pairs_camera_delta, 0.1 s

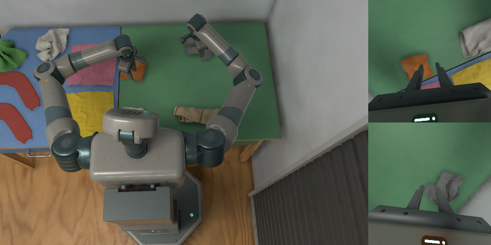R 83 -371 1667, 11 25 96, -34 -90 27, 40. L -263 -247 1627, -1 34 94, -27 90 -33, 40. Base. Camera 2357, 1 -34 -94

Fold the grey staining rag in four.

R: position x=+2 y=+2 z=+8 rotation rx=+0.1 ry=+1.6 rz=+9.0 grip=+3 | L: position x=+0 y=+0 z=+0 | base forward=+0 left=+0 turn_left=+0.0
